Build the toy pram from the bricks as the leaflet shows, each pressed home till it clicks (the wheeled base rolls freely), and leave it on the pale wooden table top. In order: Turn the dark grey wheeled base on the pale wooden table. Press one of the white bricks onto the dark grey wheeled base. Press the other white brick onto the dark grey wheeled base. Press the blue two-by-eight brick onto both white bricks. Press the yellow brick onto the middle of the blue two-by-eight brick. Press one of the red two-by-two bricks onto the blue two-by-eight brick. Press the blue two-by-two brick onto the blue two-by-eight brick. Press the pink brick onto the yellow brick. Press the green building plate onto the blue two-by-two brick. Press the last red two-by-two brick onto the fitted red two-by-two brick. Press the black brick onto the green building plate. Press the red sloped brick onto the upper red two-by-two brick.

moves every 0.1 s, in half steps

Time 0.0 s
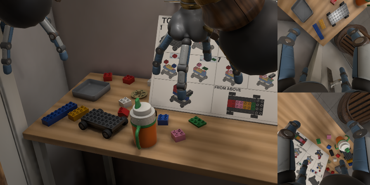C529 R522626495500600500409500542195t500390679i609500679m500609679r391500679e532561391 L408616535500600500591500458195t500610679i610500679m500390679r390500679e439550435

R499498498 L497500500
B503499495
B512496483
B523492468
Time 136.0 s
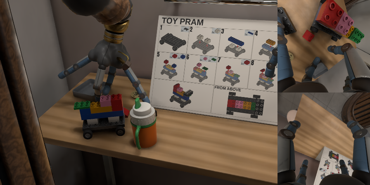C529 R588626470500600500422500563195t500390679i609500679m500609679r391500679e556556371 L452663548469595491475482405045t500532679i646500657m500467679r354500657e464555459

hold
L497500500500500500500
hold
hold
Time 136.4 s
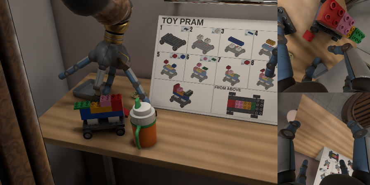C529 R588626470500600500422500563195t500390679i609500679m500609679r391500679e556556371 L452663548469595491475482405045t500532679i646500657m500467679r354500658e464555459

L496510499
L496520499
L496522499
L498516499
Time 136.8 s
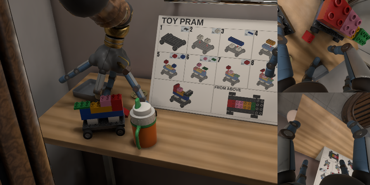C529 R588626470500600500422500563195t500390679i609500679m500609679r391500679e556556371 L451667548469595491475482405045t500532679i647501657m500467679r354500658e463556460

L498508499
L498504499i499499501
L494502505
L487502515
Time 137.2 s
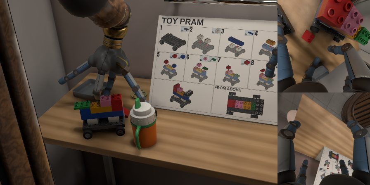C529 R588626470500600500422500563195t500390679i609500679m500609679r391500679e556556371 L451668549470595490474482405045t500532679i647501656m500467679r354500658e462556461

L478502526
L469500537i497499503
L462500542i496498503
L461500543e491502543
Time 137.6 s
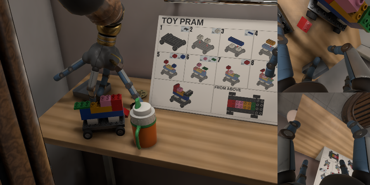C529 R588626470500600500422500563195t500390679i609500679m500609679r391500679e556556371 L445668557470595490474482405045t500532679i648500655m500467679r354500658e461557468

L462500542i497498503e493500544
L464500543i495499504e491500543
L463500545e487500545
L461500543i495500505e487500545
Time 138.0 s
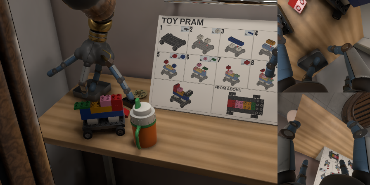C529 R589626470500600500422500563195t500390679i609500679m500609679r391500679e556556371 L437668567470595490474482405045t500532679i647500656m500467679r354500658e459557477

L463500540i495499505e487498542
L469500537e487498538
L476500527i494499505e489498529
L483502517i494499505e493498520
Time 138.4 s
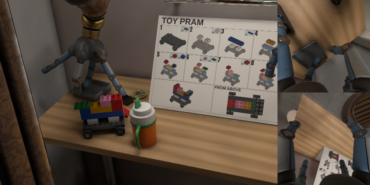C529 R588626470500600500422500563195t500390679i609500679m500609679r391500679e556556371 L432668573471595490474482405045t500532679i645500658m500467679r354500658e456557485

L490500507i493499506
Li492499506
Li492499506
Li494499504
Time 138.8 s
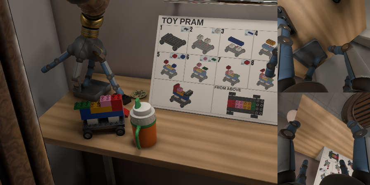C529 R589626470500600500422500563195t500390679i609500679m500609679r391500679e556556371 L432667574471595490474482405045t500532679i639500663m500467679r354500658e456557487

Li500499500
Li502499498
Lt500501500i499499500
L494498498t500506500i500499499m500494499
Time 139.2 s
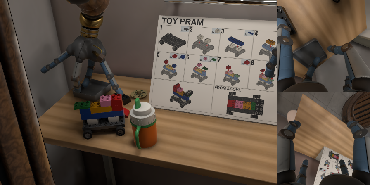C529 R588626470500600500422500563195t500390679i609500679m500609679r391500679e556556371 L431667574472595490474482405045t500532679i640500663m500467679r354500658e456557487

L496490499t500512500i502499497m500489499
L497484498t500516500i501499497m500484500
L500478497t500518500i507499493m500482500
L500472497t500515500i506500495m500484500
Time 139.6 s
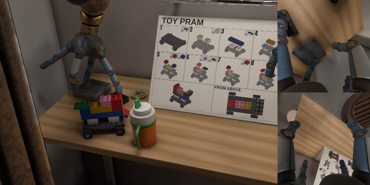C529 R588626470500600500422500563195t500390679i609500679m500609679r391500679e556556371 L431664574470595491475483405081t500551679i640499662m500451679r354500658e457556485

L500470497502498501500i508501494
L506468495504492498500i504501497
L516464492508482496500
L527472490509474494500
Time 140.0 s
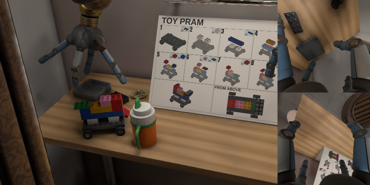C529 R588626470500600500422500563195t500390679i609500679m500609679r391500679e556556371 L434656573472596493483488402095t500557679i646500658m500443678r354500658e460555481

L533488489510470493500e529478491
L533500489511470491500
L534504487511470491500
L532506486511468491500
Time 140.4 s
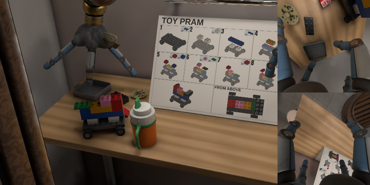C529 R589626470500600500422500563195t500390679i609500679m500609679r391500679e556556371 L442657571480598495506497400095t500557679i646500657m500443678r354500658e466552477

L534508487510468490500
L534508487508468489500
L533510489508468489500
L534512487508468489500
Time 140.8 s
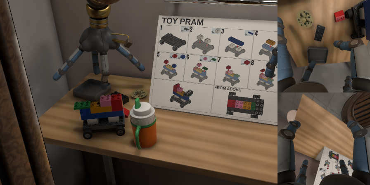C529 R588626470500600500422500563195t500390679i609500679m500609679r391500679e556556371 L450659568489599498531502405095t500557679i646500657m500443678r354500658e470549474

L534512487507468490500
L534512487505468489500e520480500
L534512487507468487500e522478501
L531514488505468489500
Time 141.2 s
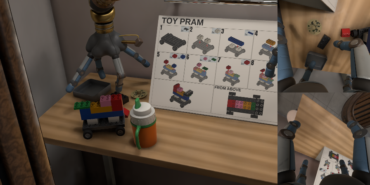C529 R588626470500600500422500563195t500390679i609500679m500609679r391500679e556556371 L458662566497600502554503416095t500557679i646500657m500443678r354500658e474545473

L530516489505470489500
L524518490503474490500
L521520491501480491500
L514520495502486494500
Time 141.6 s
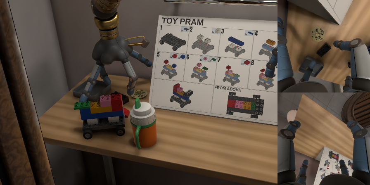C529 R588626470500600500422500563195t500390679i609500679m500609679r391500679e556556371 L464666564503600503568501427095t500557679i646500657m500443678r354500658e476542473

L505520496502492497500
L500514497
L497506498
hold
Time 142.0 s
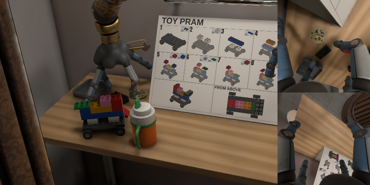C529 R588626470500600500422500563195t500390679i609500679m500609679r391500679e556556371 L465669564504600504570501428095t500557679i646500657m500443678r354500658e475543473

hold
L497502500
L492514504t500494500m500505500
L485528507t500489500m500511500
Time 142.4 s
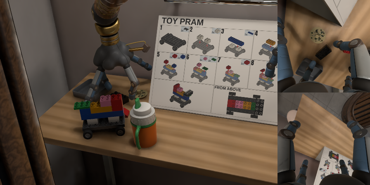C529 R588626470500600500422500563195t500390679i609500679m500609679r391500679e556556371 L464671564504600504570501428090t500555679i646500657m500445678r354500658e475544474

L488530503t500488500m500511500
L493522500t500488500m500511500
L496510499t500488500m500511500
L498502499t500495500m500510500
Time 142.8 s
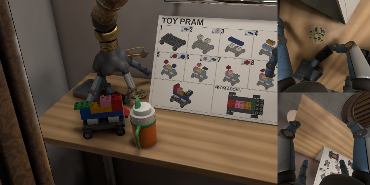C529 R588626470500600500422500563195t500390679i609500679m500609679r391500679e556556371 L463675565504600504570501428062t500539679i646500657m500458679r354500658e472546476

Lt500495500m500504500
L498496499498502499500t500495498i499500501m500506498
L496484499t500484494i494500505m500519492r504500503
L492468497500502500500t500477489i493500506m500532484r508500506
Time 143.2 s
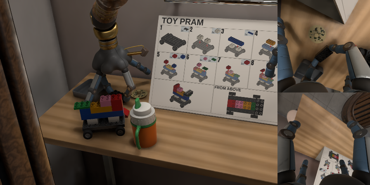C529 R588626470500600500422500563195t500390679i609500679m500609679r391500679e556556371 L463673564504600504569500428058t500537679i643500660m500460679r356500660e472546476

L483446483500510500500i492500506r508500507
L469428468500520500500t500478490i492500506m500532485r508500506e523484455
L455426453500528500500t500479490i492500506r508500506
L446432441499534502500i492500505r509500506
